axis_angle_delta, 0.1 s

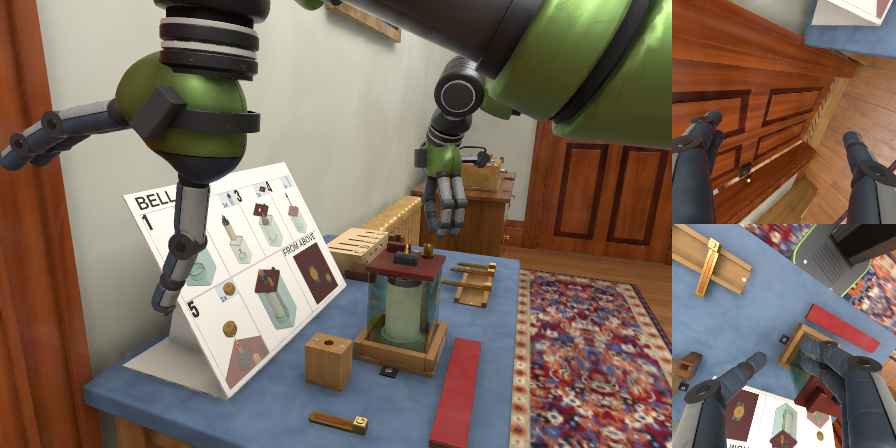R 524 -112 183, -10 9 -99, -74 66 14, 37, tips 0 -27 145, 12 26 146, -12 26 147. L 563 434 292, 65 29 -71, -64 -29 -71, 126, tips 0 75 145, 12 -74 147, -12 -74 147. Base. Camera 230 579 378, 58 -77 -26, -80 -61 1

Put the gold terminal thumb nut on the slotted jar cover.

right position: 1.3 -6.7 -3.3; rotation: -0.19 -0.19 -0.96 12.8; gripper: 3.6; thumb: 0.0 -0.1 0.0; index: 0.0 0.1 0.0; middle: 0.0 0.1 -0.1
left position: 0.0 0.0 0.0
